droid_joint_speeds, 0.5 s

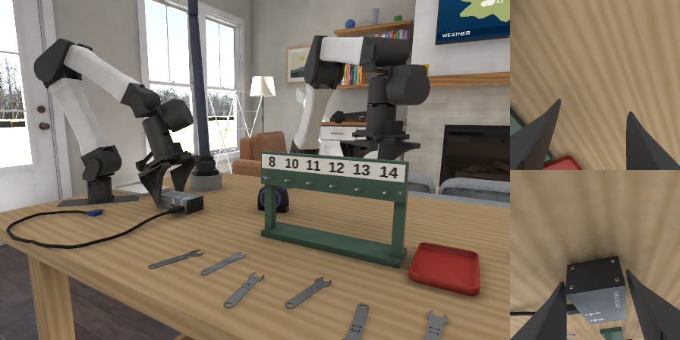R joints 60 -25 147 35 100 20, 175 -127 25, 34 26 -90, -61 79 -1, 69. L joints 1 26 76 80 90 1, 398 294 109, -2 1 -100, 0 100 1, 75. Camera 1012 -165 236, -94 30 -17, 31 95 0

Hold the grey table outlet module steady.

[-0.01, 0.00, 0.00, -0.02, -0.01, -0.02, 0.40, 0.00, 0.00, 0.00, 0.00, 0.00, 0.00, 0.00]
